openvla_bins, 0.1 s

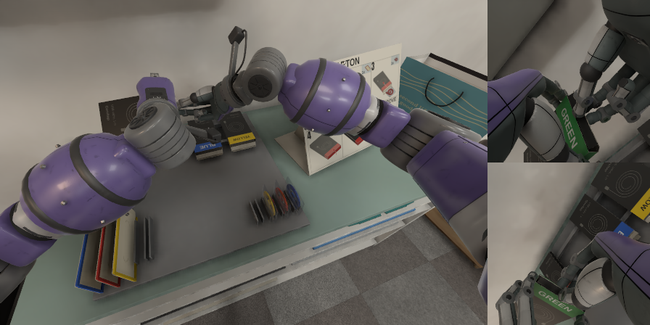R -150 -129 456, -98 18 6, 6 2 100, 0, tips 15 41 124, 24 55 125, 6 56 125, -10 41 62. L -186 -122 456, -37 9 93, 16 99 -3, 80, tips 15 1 124, 24 -95 126, 6 -95 125, -10 -44 56. Base. Head -19 49. Camera 488, 0 -65 -76

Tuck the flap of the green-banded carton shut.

128 128 128 129 134 128 0 128 128 128 128 128 128 128 128 128 128 128 128 128 128 128 128 128 128 174 128 128 128 128 128 128 128 128 128 128 128 128 128 128 128 128 128
